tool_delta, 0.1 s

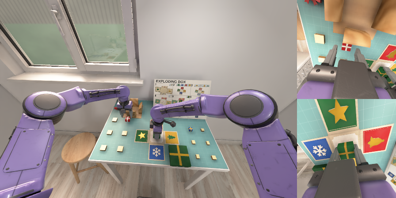R 53 591 356, 0 100 0, 6 0 100, 45. L -158 556 485, 0 100 0, 100 0 -6, 57. Base. Camera 626, 0 64 77, 100 0 0

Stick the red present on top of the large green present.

R499499509500500501496 L500500518500500500500 B500500500
